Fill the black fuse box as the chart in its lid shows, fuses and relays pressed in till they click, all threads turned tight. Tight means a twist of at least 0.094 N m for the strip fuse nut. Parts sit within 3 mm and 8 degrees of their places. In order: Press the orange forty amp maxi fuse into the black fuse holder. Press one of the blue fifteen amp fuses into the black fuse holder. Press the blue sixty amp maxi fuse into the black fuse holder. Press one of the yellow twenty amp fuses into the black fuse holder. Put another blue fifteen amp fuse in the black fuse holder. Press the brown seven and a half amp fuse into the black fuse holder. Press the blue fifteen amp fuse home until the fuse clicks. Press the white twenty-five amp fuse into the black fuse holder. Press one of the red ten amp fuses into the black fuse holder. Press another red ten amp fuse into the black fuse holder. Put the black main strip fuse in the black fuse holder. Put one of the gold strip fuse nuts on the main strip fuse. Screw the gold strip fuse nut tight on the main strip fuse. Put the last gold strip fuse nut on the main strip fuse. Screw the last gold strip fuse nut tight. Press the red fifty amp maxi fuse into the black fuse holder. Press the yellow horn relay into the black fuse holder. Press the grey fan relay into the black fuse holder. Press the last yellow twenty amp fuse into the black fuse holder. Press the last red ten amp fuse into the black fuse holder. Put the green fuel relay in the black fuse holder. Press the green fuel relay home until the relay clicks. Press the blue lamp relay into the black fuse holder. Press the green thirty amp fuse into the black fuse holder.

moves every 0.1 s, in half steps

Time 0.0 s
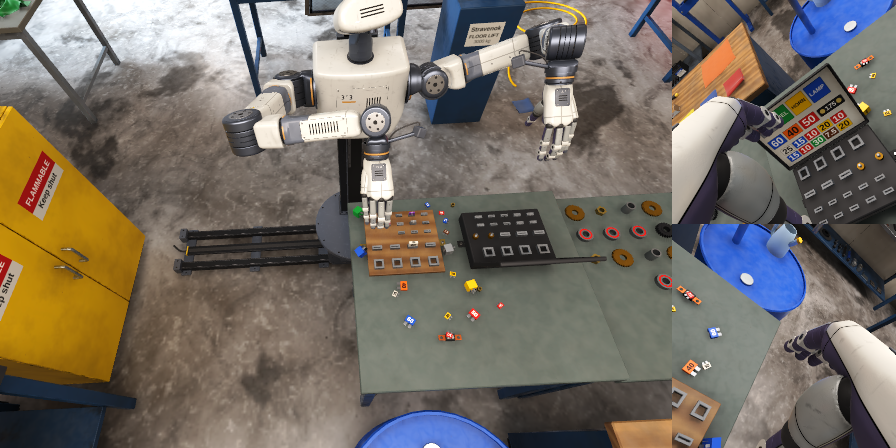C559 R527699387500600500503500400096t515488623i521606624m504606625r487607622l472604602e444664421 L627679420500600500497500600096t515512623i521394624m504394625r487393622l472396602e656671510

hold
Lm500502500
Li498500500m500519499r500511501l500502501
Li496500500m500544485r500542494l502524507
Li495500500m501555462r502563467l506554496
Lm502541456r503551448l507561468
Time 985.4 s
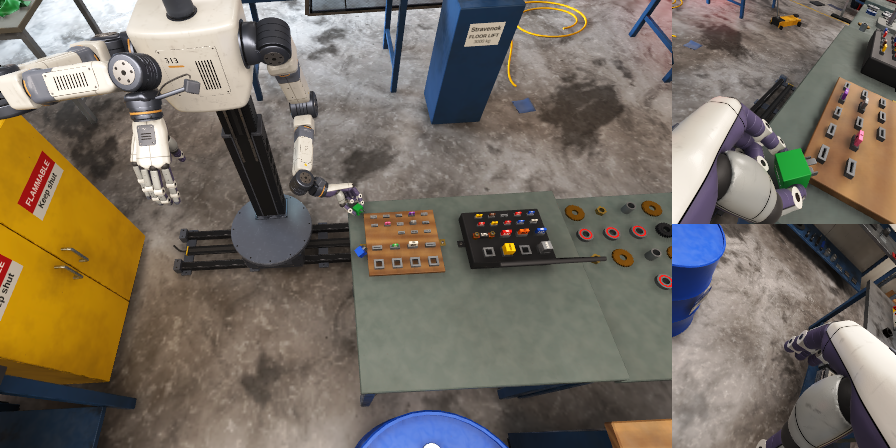C559 R411658384500600500505500400096t515488623i521606624m504606625r487607622l472604602e327623417 L514774434555562444428502431012t515473624i515436626m507456568r491460560l479460554e468736524

L500476500
Lm500500497r499499498l500499498
L500498500
Lm500500497r500499498l500499498
L503498500502502501500
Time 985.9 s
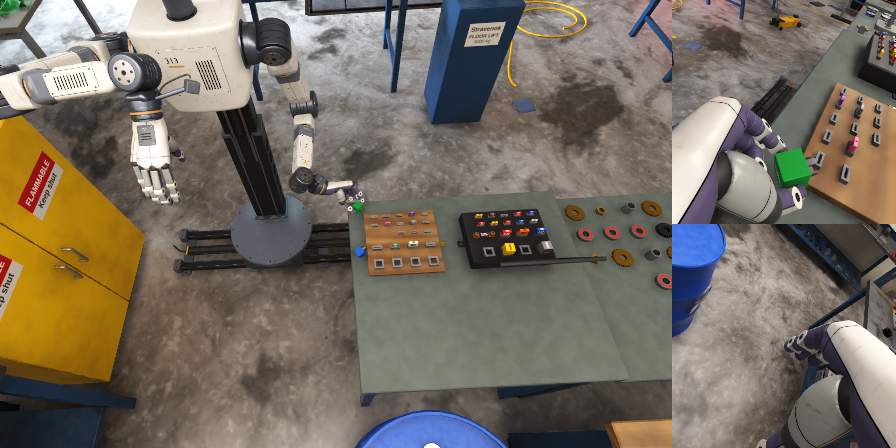C559 R411658384500600500505500400096t515488623i521606624m504606625r487607622l472604602e327623417 L514772434555562444428502431012t515473624i515436625m507456564r490459557l478459552e469736524

L514492496510506503500
L529482490520514507500m500499499r499498499l500499499
L551468483532526511500
L566460477541536516500e590478489
L574454473543542520500e607468485
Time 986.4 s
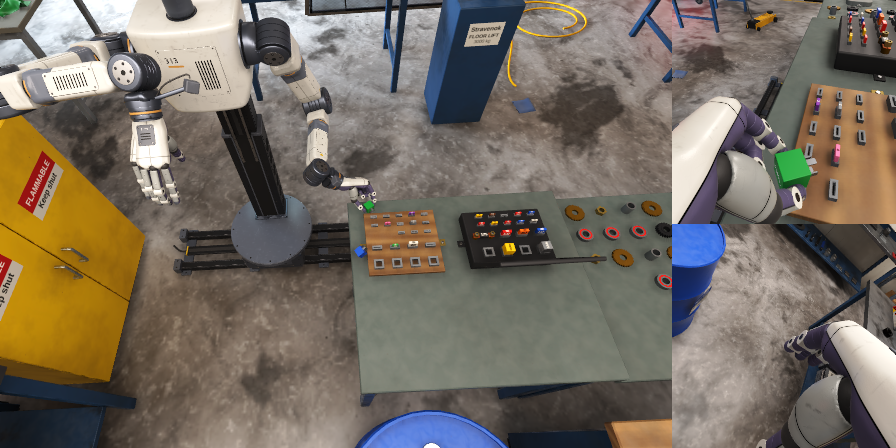C559 R411658384500600500505500400096t515488623i521606624m504606625r487607622l472604602e327623417 L526766430536581453414509450013t515473624i515436625m507455563r490457556l478458551e481734523

L577454473543546523500e611458483
L572458476539550522500e607448485
L563460477533552523500e601440491
L547468484529554521500
L533474491523558519500
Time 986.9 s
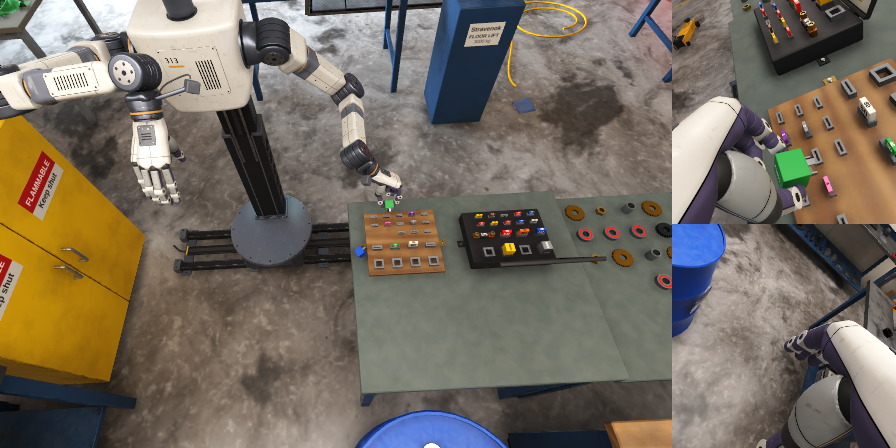C559 R411659384500600500505500400096t515488623i521606624m504606625r487607622l472604602e327623417 L541756426500596473400499497013t515473624i515436625m507455563r490457556l478458551e508720521

L523482498519562518500
L516486500514564517500
L509490502509564518500
L509490502505564519500
L507490504499564520500
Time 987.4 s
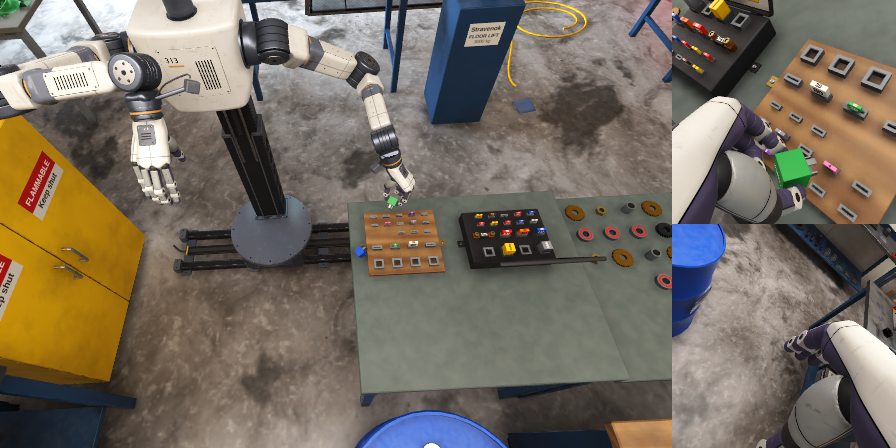C559 R411658384500600500505500400096t515488623i521606624m504606625r487607622l472604602e327623417 L544753427473596491417482552013t515473624i515436625m507455563r490457556l478458551e521704526

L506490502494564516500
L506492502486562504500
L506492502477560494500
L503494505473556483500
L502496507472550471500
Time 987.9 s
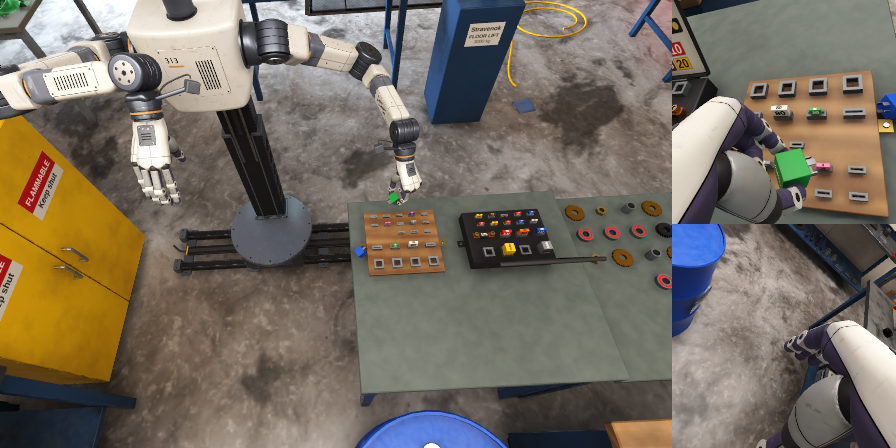C559 R411659384500600500505500400096t515488623i521606624m504606625r487607622l472604602e327623417 L545751427471595492452493588013t515473624i515436625m507455563r490457556l478458551e523698531

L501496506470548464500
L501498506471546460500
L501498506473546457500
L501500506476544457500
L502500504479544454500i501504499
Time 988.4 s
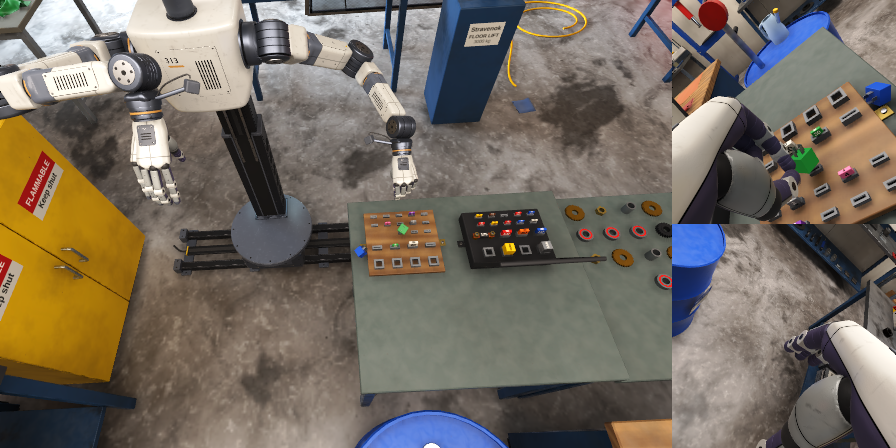C559 R411658384500600500505500400096t515488623i521606624m504606625r487607622l472604602e327623417 L547750428503596473501527596000t516461621i517448622m507455563r490457556l478458551e517701539

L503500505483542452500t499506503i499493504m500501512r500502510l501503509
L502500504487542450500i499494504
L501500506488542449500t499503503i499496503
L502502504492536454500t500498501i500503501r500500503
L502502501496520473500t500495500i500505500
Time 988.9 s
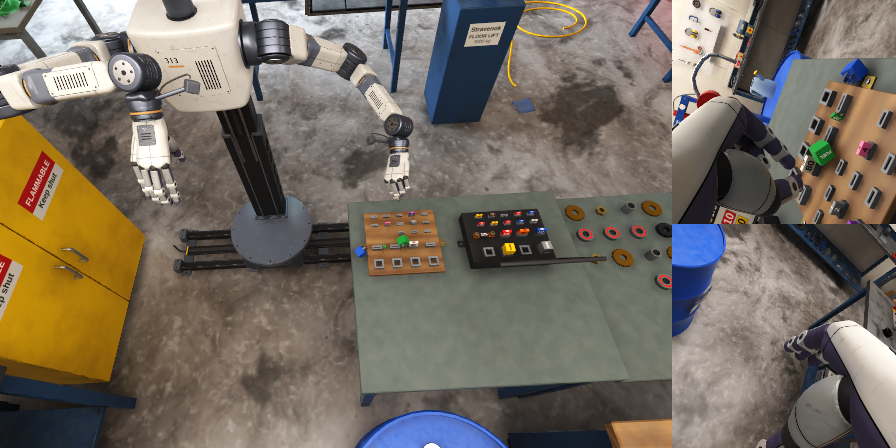C559 R411658384500600500505500400096t515488623i521606624m504606625r487607622l472604602e327623417 L548750429531585457546526585000t515464624i516444626m507456574r490459566l479461559e512705541

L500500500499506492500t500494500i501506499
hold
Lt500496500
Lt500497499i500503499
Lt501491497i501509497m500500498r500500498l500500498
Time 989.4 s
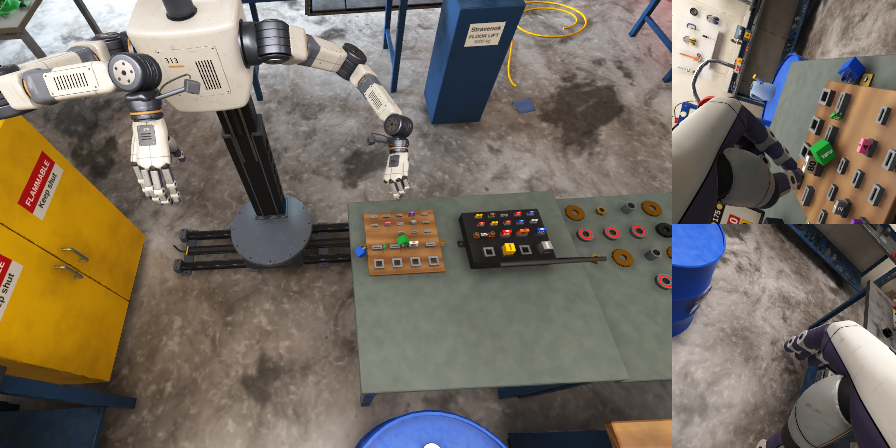C559 R411658384500600500505500400096t515488623i521606624m504606625r487607622l472604602e327623417 L548750429532585457547526585000t515460624i517448625m507456574r490459566l479461560e511705541

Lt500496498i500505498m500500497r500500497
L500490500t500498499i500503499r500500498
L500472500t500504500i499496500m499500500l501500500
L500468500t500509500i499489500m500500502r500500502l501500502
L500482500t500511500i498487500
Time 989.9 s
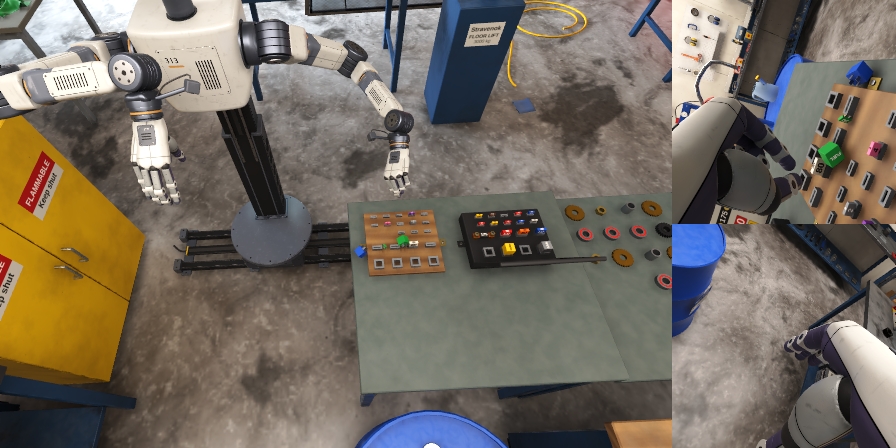C559 R411658384500600500505500400096t515488623i521606624m504606625r487607622l472604602e327623417 L548745429531585457547526585001t515465624i516442625m506456573r490460565l479461559e512703542

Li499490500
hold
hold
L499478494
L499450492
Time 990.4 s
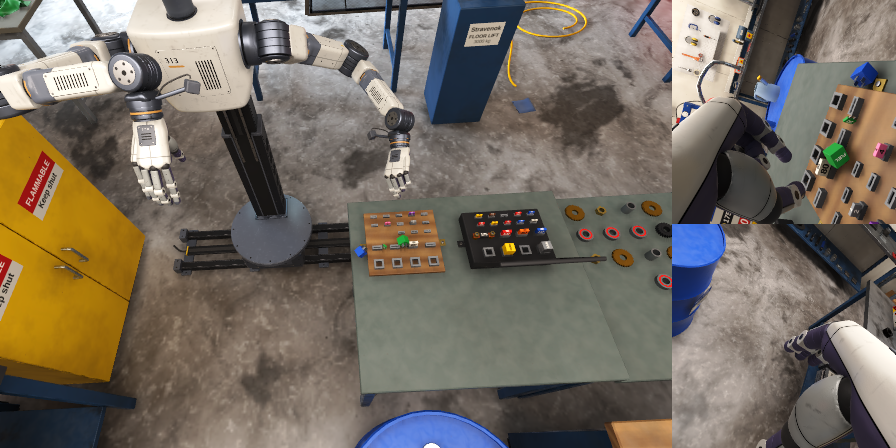C559 R411658384500600500505500400096t515488623i521606624m504606625r487607622l472604602e327623417 L548741428532585457547526585011t515472624i515435625m507456574r490459566l479461560e513703542

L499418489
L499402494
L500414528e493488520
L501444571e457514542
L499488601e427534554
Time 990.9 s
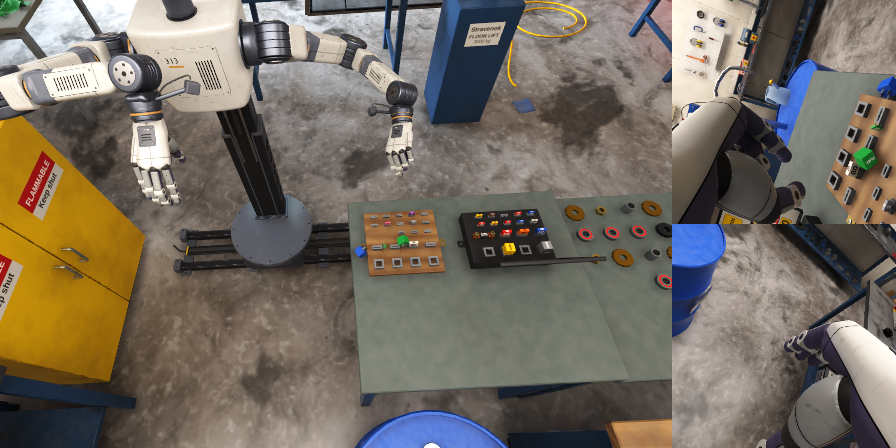C559 R411659383500600500505500400096t515488623i521606624m504606625r487607622l472604602e327623417 L548722436532585457547525585011t515472624i515435625m507456574r490459566l479461560e512699547

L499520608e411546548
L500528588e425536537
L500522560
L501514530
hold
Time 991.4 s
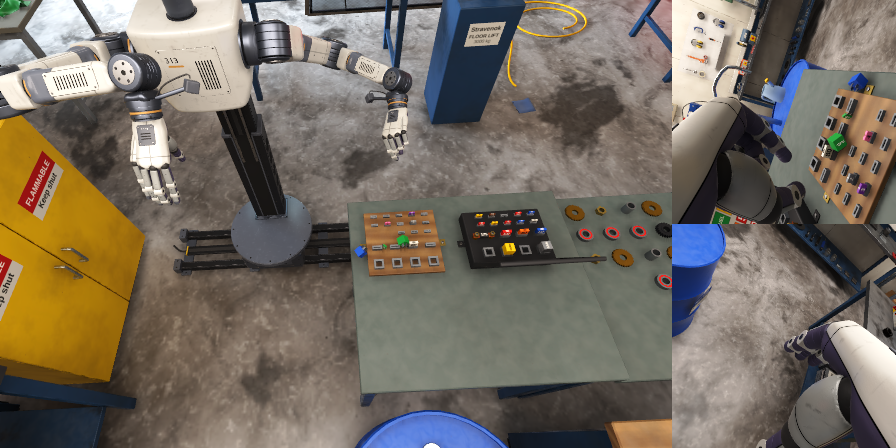C559 R411658384500600500505500400096t515488623i521606624m504606625r487607622l472604602e327623417 L547727454532584457547526585011t515472624i515435625m507456574r490459566l479461560e496706555

hold
hold
L501510480502492507500t500495500i500504500
L503522456504484514500
L508536428506474521500i500504500
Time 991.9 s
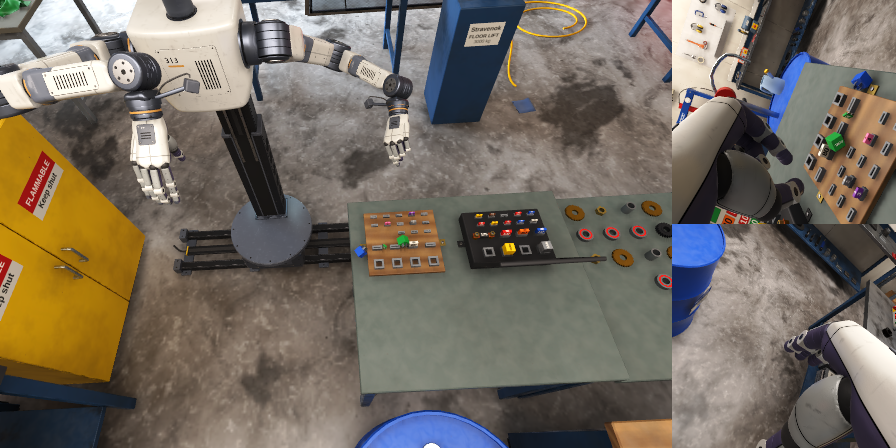C559 R411658384500600500505500400096t515488623i521606624m504606625r487607622l472604602e327623417 L548729449530587460541527587006t515468624i515438625m507456574r490459566l479461560e499706553

L511548405508464528500t500496500i500504500
L511554392508458530500t500496500i500504500
L511554390510456529500i500504500
L510554391512456526500t500496500i501504500e536534394
L510554391515454526500t500496500i501505500
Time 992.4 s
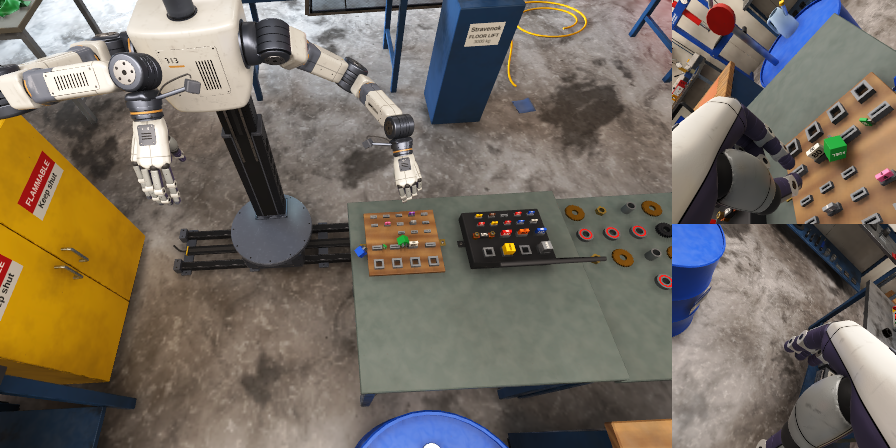C559 R411658384500600500505500400096t515488623i521606624m504606625r487607622l472604602e327623417 L551745420515597479495522597000t515462624i516444625m507456574r490459566l479461560e512711532

L511554390516452524500t500496500i501505500
L512556388516452521500t500496500i500505500
L513556391517452520500t500499500i500502500
L510554397517454517500t501494498i501507498m500500499r500500499l500500499
L506546424512468510500t501488496i502512496m500500497r500500497l500500497
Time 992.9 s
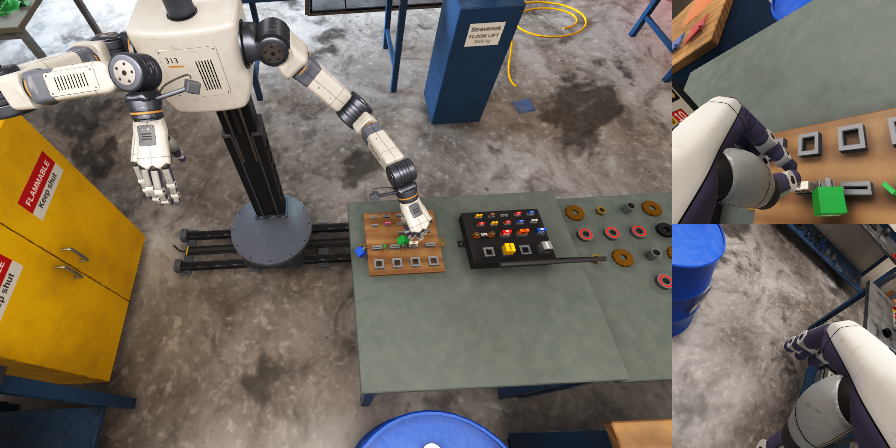C559 R411659384500600500505500400096t515488623i521606624m504606625r487607622l472604602e327623417 L554760393501600498453503588000t515459624i517448626m507456573r490459565l479461559e514719496

L502538454508482506500t501489496i502511496l501500497
L500524482503492503500t501495499i501505499m500500497r500500497
Lt500496499m500500497r500500497l500500498
Lt500497499i500499500m500500498r500499499l500499499
Lt500496499m500500501r500500501l500500501
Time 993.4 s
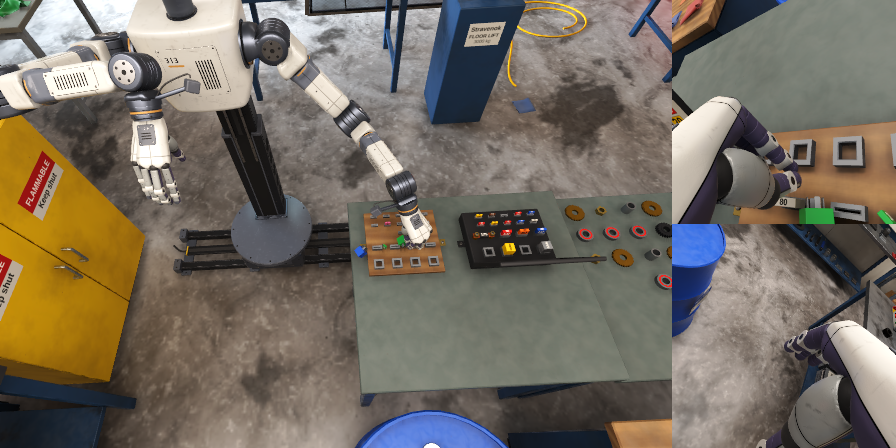C559 R411658384500600500505500400096t515488623i521606624m504606625r487607622l472604602e327623417 L554764390500600500448500585000t515461625i517450625m507456569r490459562l479461556e511720487

Lm500500503r500500503l500500502
Lm500500504l500500503
Li500499500r500500502l500500502
Lt500497499
Lr500500501
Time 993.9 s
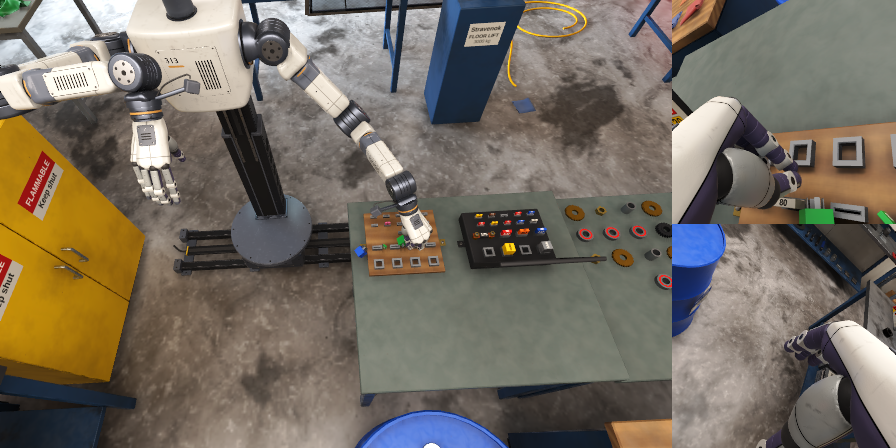C559 R411658384500600500505500400096t515488623i521606624m504606625r487607622l472604602e327623417 L554764390500600500448500585000t515461625i517450625m507456573r490460565l479461559e511720487

Lm499500501
Lr500500501
Lt500496499
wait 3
Lt500497499
L500502500
L500516500
L500530500
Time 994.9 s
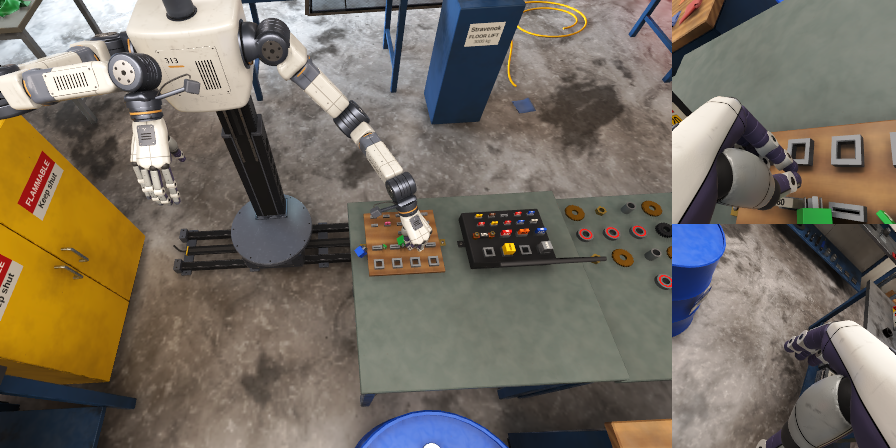C559 R411658384500600500505500400096t515488623i521606624m504606625r487607622l472604602e327623417 L554766390500600500448500585000t515461625i517450625m506456574r490460566l479461559e511720487

L500536500t500496499
L499532502
L496520507
L496506515t500497499
L496498520
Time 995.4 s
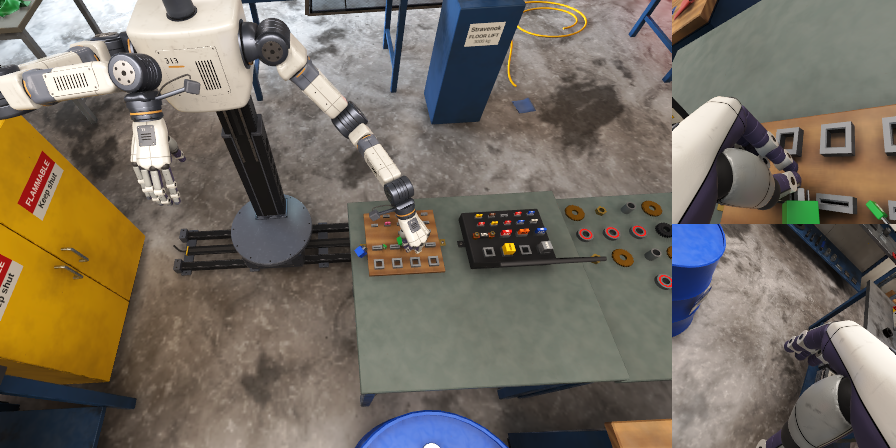C559 R411658384500600500505500400096t515488623i521606624m504606625r487607622l472604602e327623417 L554772392500600500448500585000t515461625i517450625m506456574r490460566l479461559e510722488

L495500522
L495500519
L494500516t500496499
L497500510
L500498503m500500499r500500499
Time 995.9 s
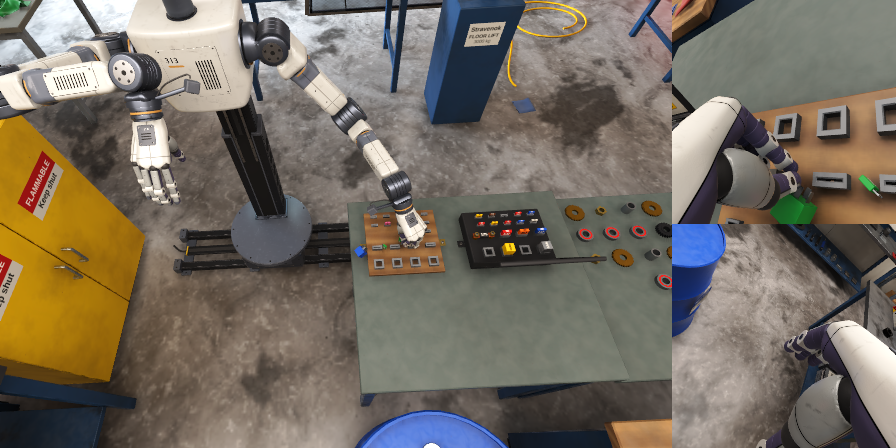C559 R411658384500600500505500400096t515488623i521606624m504606625r487607622l472604602e327623417 L552772396500600500448500585000t514461625i517450625m506456574r490460566l479461559e509722493

L503484500t500497499
L506470499
L507464504
L508466506
L505478507t500496499
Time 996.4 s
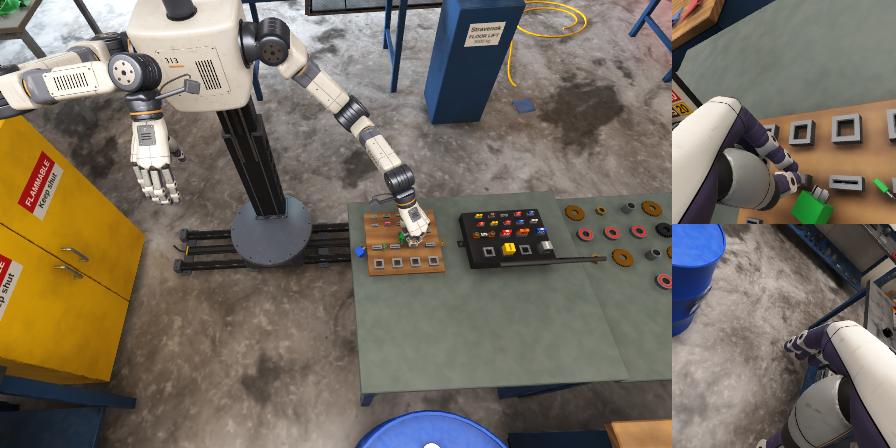C559 R411658384500600500505500400096t515488623i521606624m504606625r487607622l472604602e327623417 L554764396500600500448500585000t514461625i517450625m506456573r490460565l479461559e512721494

L503492503
hold
Lt500497499
hold
hold
hold
hold
Lt500496499
hold
hold
hold
Lt500497499
hold
hold
hold
hold
hold
hold
hold
hold
hold
hold
hold
hold
hold
hold
hold
hold
hold
hold
hold
hold
hold
hold
hold
hold
hold
hold
hold
hold
Li500498500
hold
hold
hold
hold
hold
hold
Ll500500499
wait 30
L499500502500498500500
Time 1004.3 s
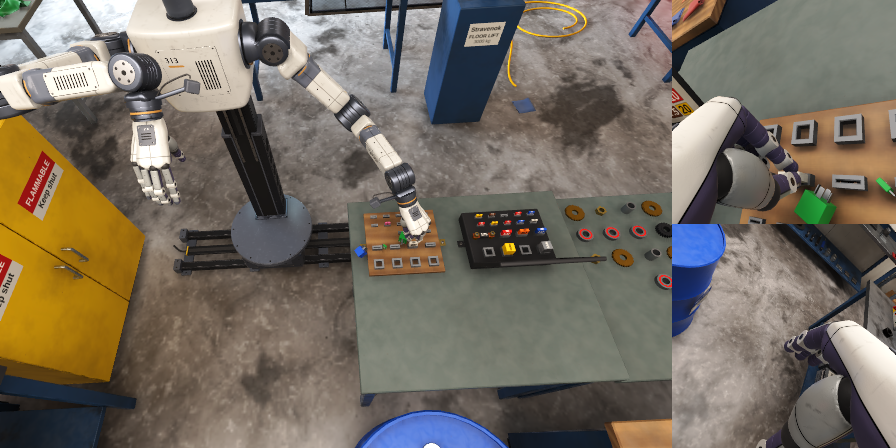C559 R411658384500600500505500400096t515488623i521606624m504606625r487607622l472604602e327623417 L554764397500600500448500585000t514461625i517450625m506456573r490460565l478461558e512720494

L501500508495492503500t500500499i500496501l501500500
L504502517485484508500t500509500i499486502l501500501
L505504528474474515500t500519500i498477501m500500501r500500501
L506504536469466521500t500519500i497473501l500500501
L508504540467462527500i499485498l500500501
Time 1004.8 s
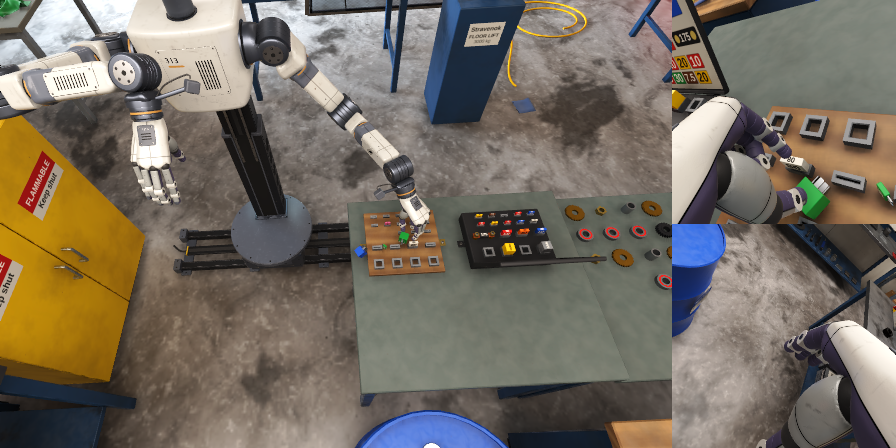C559 R411658384500600500505500400096t515488623i521606624m504606625r487607622l472604602e327623417 L555764402489597479430508571022t514479624i515426627m506456574r490460566l479461559e506725502

L510506542466460532500
L507508542467460533500t501501500i500500499
L506510539470464533500i499501500
L505516528478474526500i499501500
L503522518489486517500t500499500
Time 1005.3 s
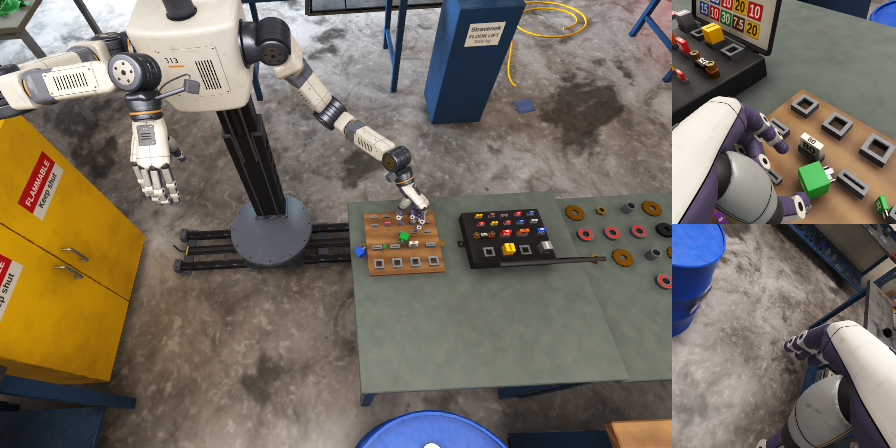C559 R411658384500600500505500400096t515488623i521606624m504606625r487607622l472604602e327623417 L556767411476583450411501545026t515481624i515425626m506456574r490460566l479461560e493732509

L501516508495494509500
Lt500499500
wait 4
L498500499
hold
hold
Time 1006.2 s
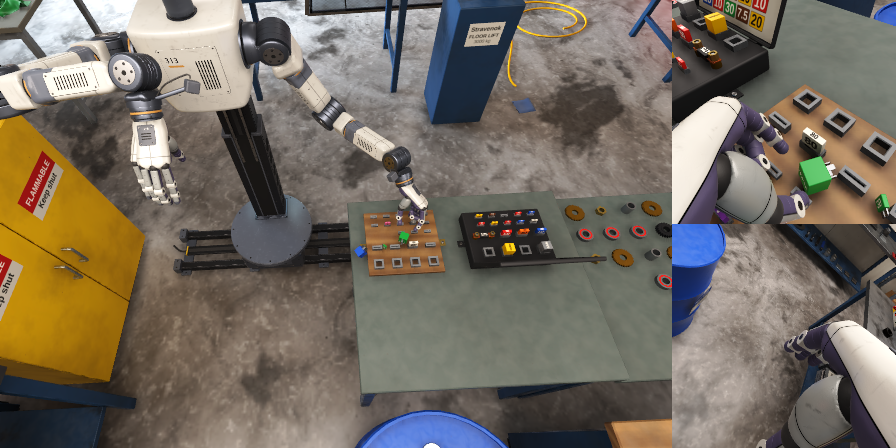C559 R411658384500600500505500400096t515488623i521606624m504606625r487607622l472604602e327623417 L556768411475582449410500544025t515480624i515425626m506456574r490460566l479461560e492733509

hold
L496508489
L489518478
L485526472498500499500
L487530471
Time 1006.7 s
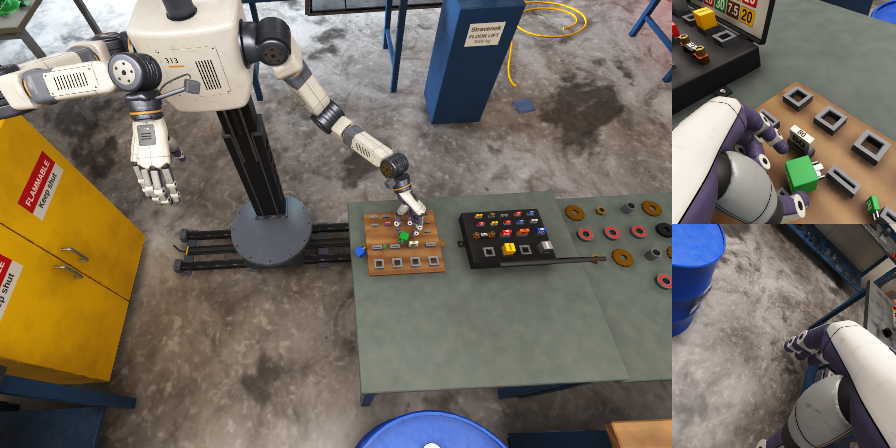C559 R411658384500600500505500400096t515488623i521606624m504606625r487607622l472604602e327623417 L554772407475582448410500544025t515480624i515425626m506456574r490460566l479461560e490734506

L491530482
L498524493t500499500
L500514500
hold
hold
Lt500496500i500506500
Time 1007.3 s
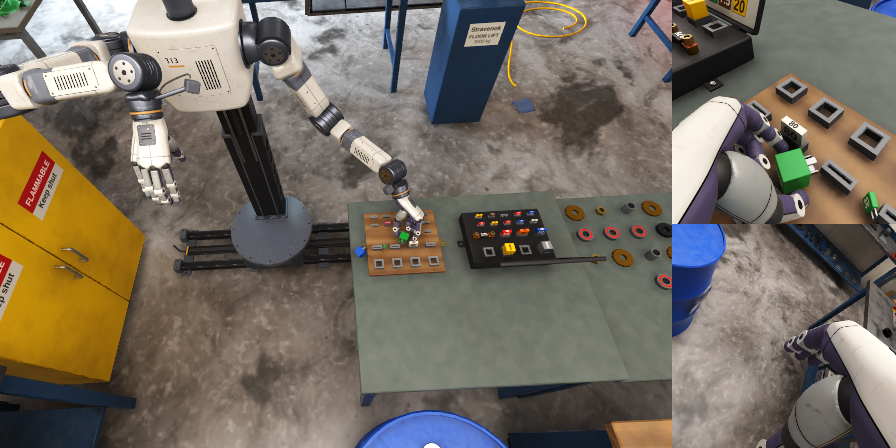C559 R411658384500600500505500400096t515488623i521606624m504606625r487607622l472604602e327623417 L553776405475582448410501544024t515480624i515425626m506456574r490460566l479461560e489734504

hold
Lt500496500i500506500
Lt500496500i500506500
Lt500496500i500506500
Lt500496500i500507500
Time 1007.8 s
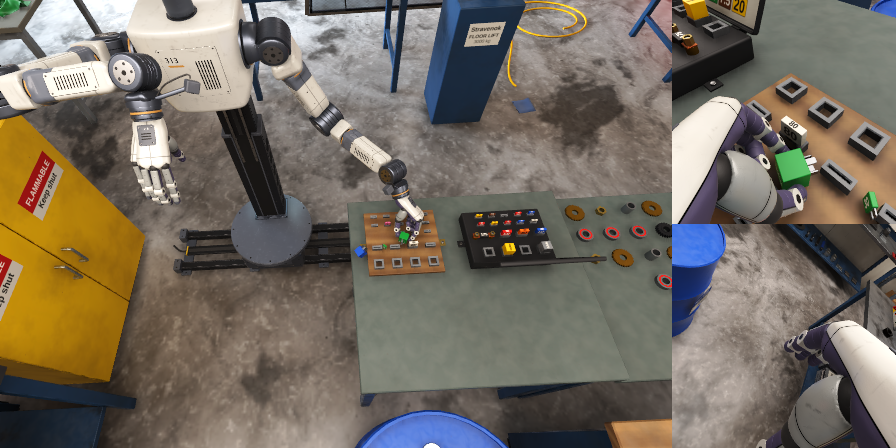C559 R411658384500600500505500400096t515488623i521606624m504606625r487607622l472604602e327623417 L553776405475582448410501544014t515474624i515433626m506456574r490460566l479461560e489734504

Lt500499500i500504499
Lt500494498i501508497m500500499r500500499l500500499
Lt501488497i502513496m500500497r500500497l500500497
Lt501484496i502515496l501500497
L500498500i502514496m500500497r500500497
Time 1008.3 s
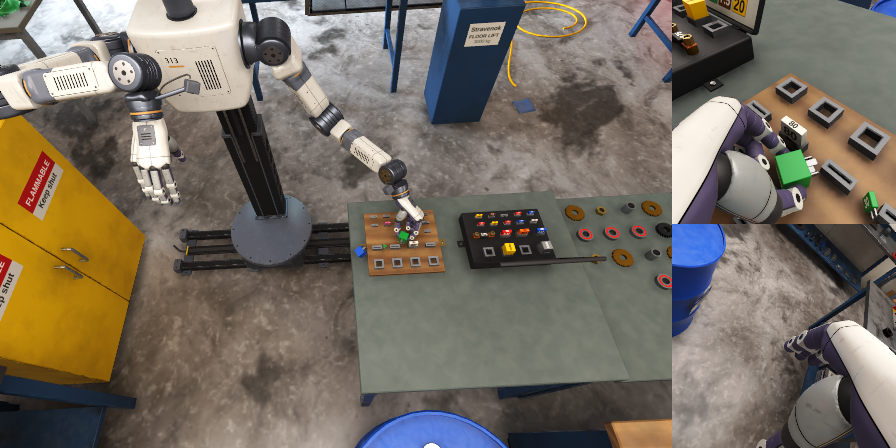C559 R411658384500600500505500400096t515488623i521606624m504606625r487607622l472604602e327623417 L553776405475582448410500544013t515474624i515436625m506456572r490460564l479461558e489734504

L500490500i502514496m500500497r500500497l501499498
L500480500m500500497l500500498
L500470500m500500497r500500497l500500498
L500464500m500500497l500500498e498500499
L500474500m500500497r500499497l500499498
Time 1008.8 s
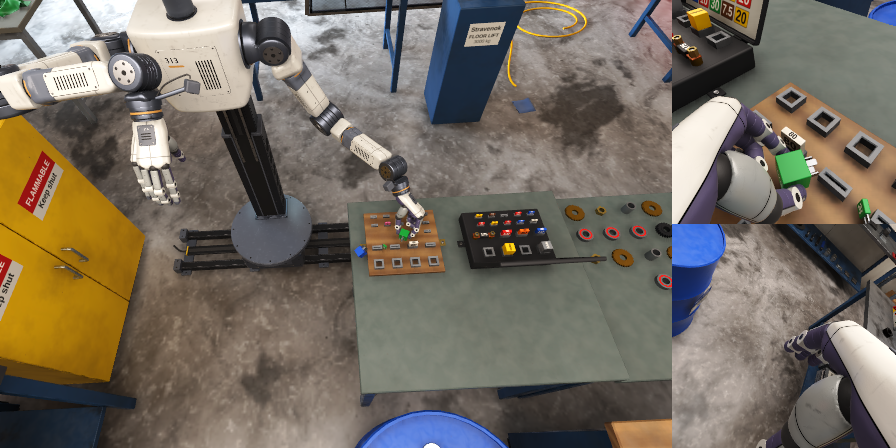C559 R411658384500600500505500400096t515488623i521606624m504606625r487607622l472604602e327623417 L553770405475582448410501544013t515474624i515436626m506456567r490460560l479461554e489734504

hold
Lt502485496m500500497r500499498l500499498
hold
hold
Lm500499499r499499499l500499499
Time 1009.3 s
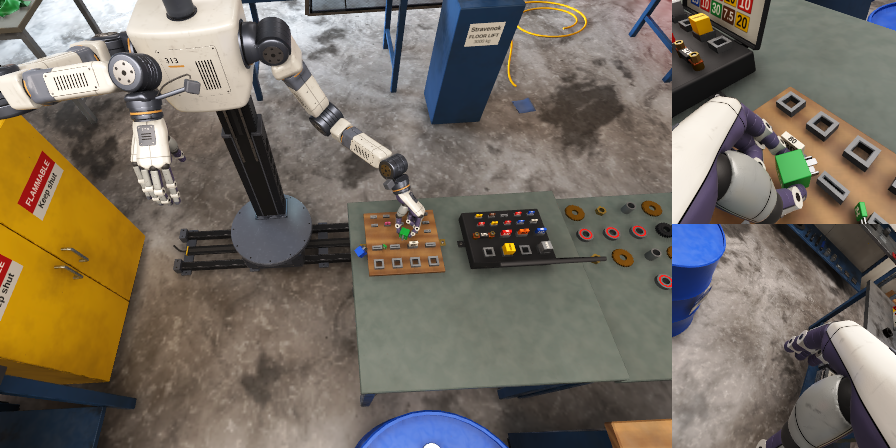C559 R411658384500600500505500400096t515488623i521606624m504606625r487607622l472604602e327623417 L553769405475582448410501544012t515474624i515436626m506456563r490459557l478459551e489734504

L500496500500504497500
L498488499496510492500
L497478500493518484500
L496470502491526477500
L496464502490532471500
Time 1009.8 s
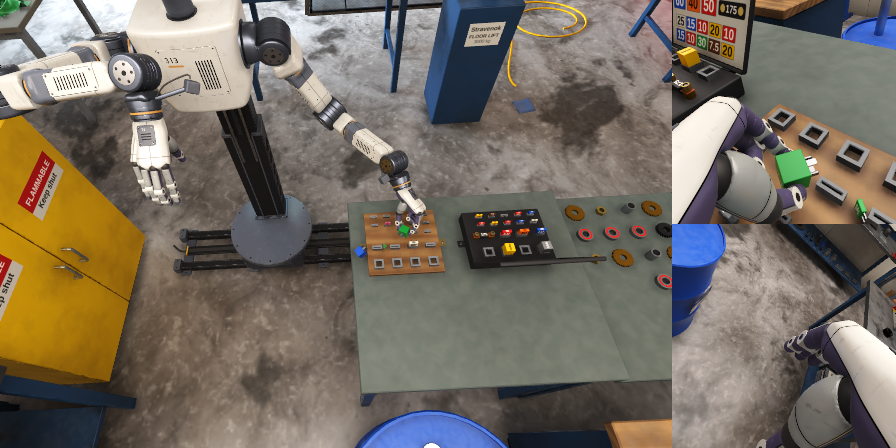C559 R411658384500600500505500400096t515488623i521606624m504606625r487607622l472604602e327623417 L553764405479583448419515557013t515474624i515436626m506455563r490458556l478458551e493732509

L496460502489536470500
L493460502488538467500
L492462504490536465500
L491464505491534467500
L487466510493534465500
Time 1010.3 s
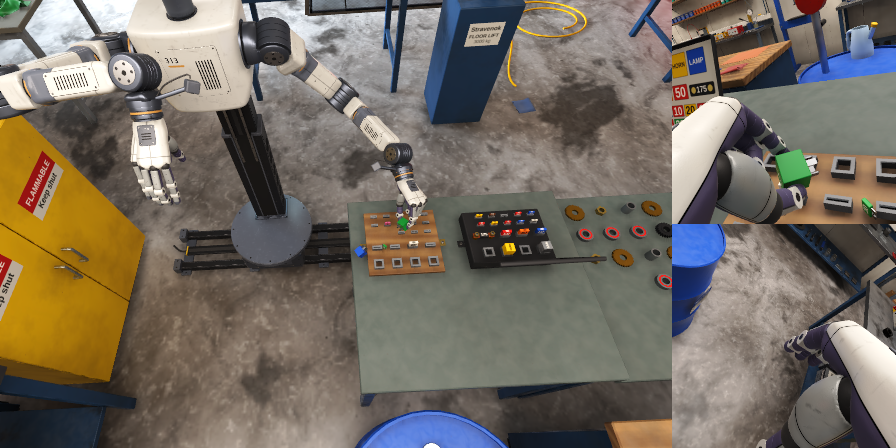C559 R411658384500600500505500400096t515488623i521606624m504606625r487607622l472604602e327623417 L551754406487584447451541577013t515474624i515436626m506455563r490458556l478458551e504723520

L484468513497534463500e520476529
L483472517498532462500
L481474520498532462500
L478478523501530462500
L477478525502530460500
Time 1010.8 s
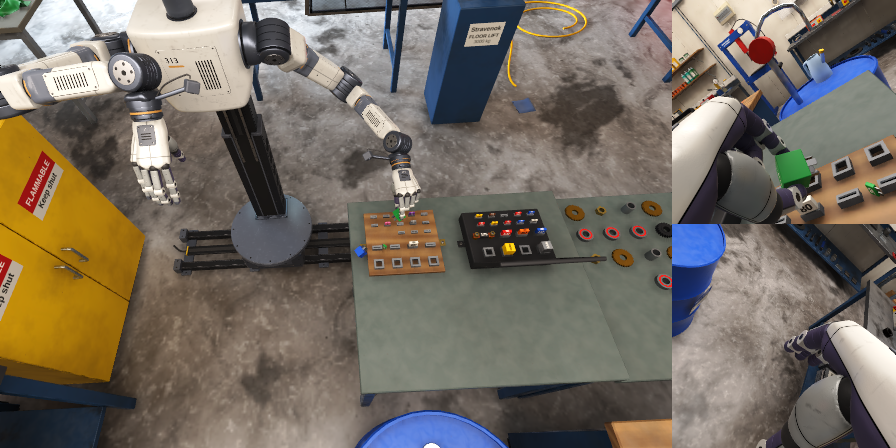C559 R411658384500600500505500400096t515488623i521606624m504606625r487607622l472604602e327623417 L546747411502586448491552585013t515474624i515436626m506455563r490458556l478458551e507718528

L475480524505530460500
L477480525505530460500
L480482525506530458500
L484486526506528458500
L491490526505526460500
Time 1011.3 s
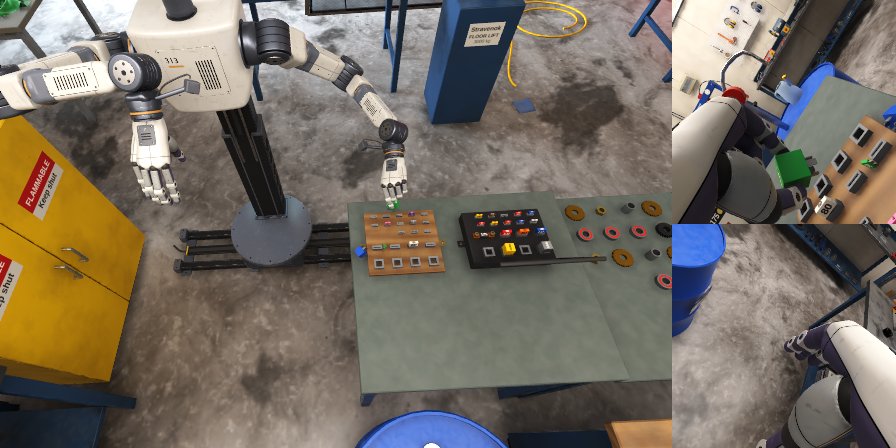C559 R411658384500600500505500400096t515488623i521606624m504606625r487607622l472604602e327623417 L541742418522584450533542585013t515474624i515436626m506455563r490458556l478458551e508713535

L497494526505526460500
L504498527503524459500
L509502526502524457500
L515506528500522456500
L519508527500520456500
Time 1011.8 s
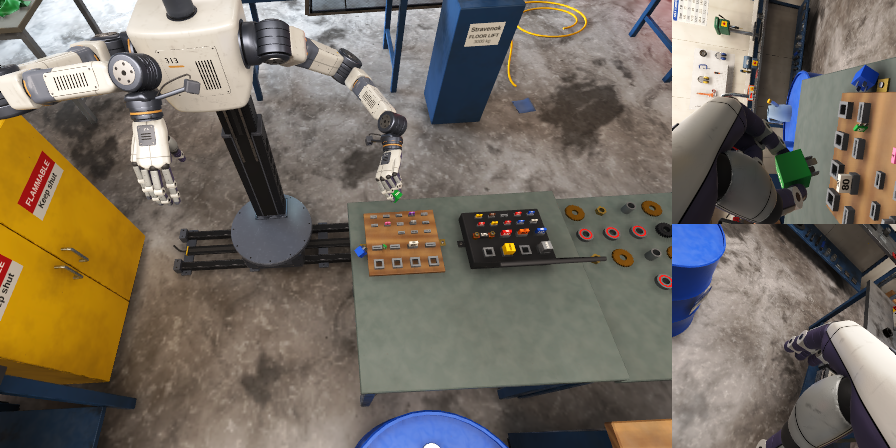C559 R411658384500600500505500400096t515488623i521606624m504606625r487607622l472604602e327623417 L544742425542572445563520575013t515474624i515436626m506455563r490458556l478458551e507710541

L522512526502518454500
L520510522501516462500
L517508517502512470500
L509504510501506483500
L505502504501502493500
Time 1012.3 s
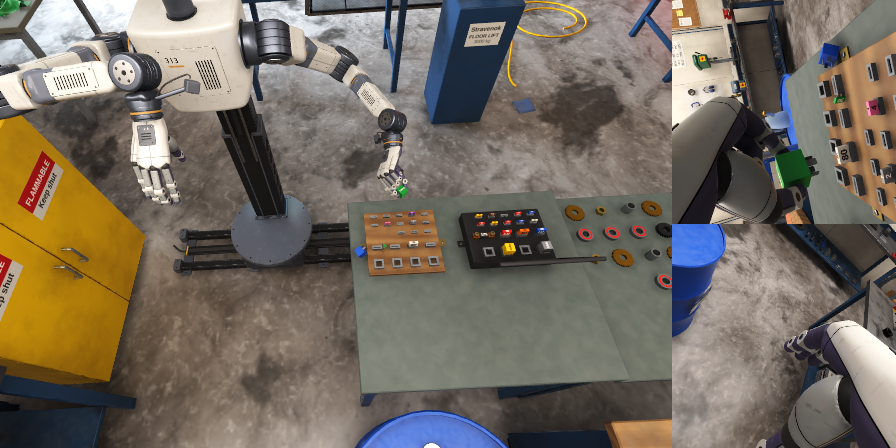C559 R411658384500600500505500400096t515488623i521606624m504606625r487607622l472604602e327623417 L549743430554560441574500567013t515474624i515436626m506455563r490458556l478458551e505709544

L500500500
hold
hold
B500502499
B500508497
B500517495
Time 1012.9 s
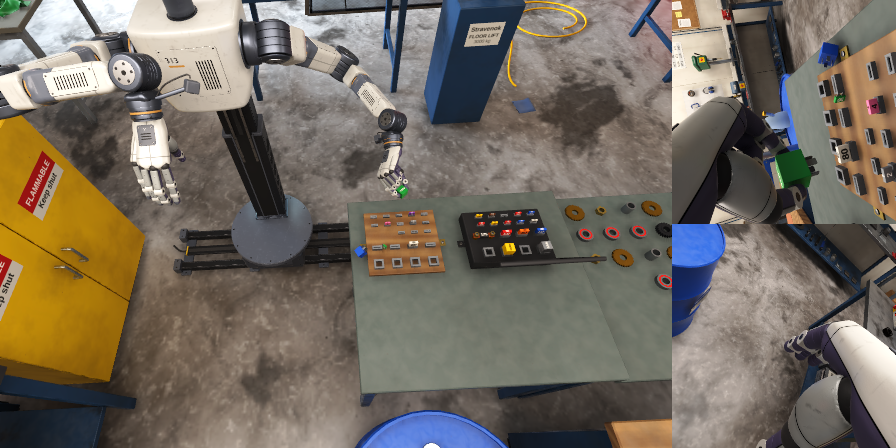C559 R411658384500600500505500400096t515488623i521606624m504606625r487607622l472604602e328623417 L549743429554560441574500567013t515474624i515436626m506455563r490458556l478458551e506709544

B500526491
B501535488
B501542486
B500549484
B499556481
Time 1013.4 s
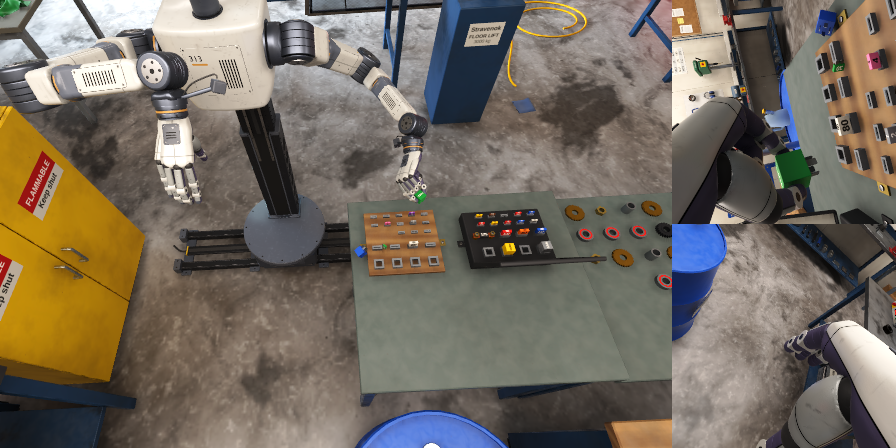C559 R425659384500600500500500400096t515488623i521606624m504606625r487607622l472604602e343623421 L565743423551560438577500564013t515474624i515436626m506455563r490458556l478458551e527709540

B498560479
B497565478
B496567477
B495569477
B494571476
